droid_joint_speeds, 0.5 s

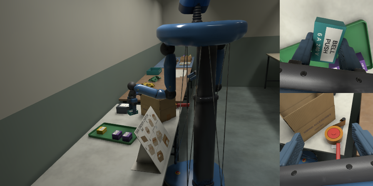R joints 22 -3 122 70 -111 111, 411 -137 325, 18 87 -45, 98 -19 2, 94. L joints 69 -8 118 1 -108 39, 197 502 158, 3 3 -100, -95 -30 -4, 49. Torso joints 767. Base. Camera -1455 800 850, 93 -21 -30, -24 -97 -7

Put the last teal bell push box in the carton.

[0.00, 0.00, 0.00, 0.00, 0.00, 0.00, 0.00, -0.71, -0.01, 0.48, 0.02, -0.08, -0.12, 0.51, 0.000, 0.000, 0.000, 0.000]
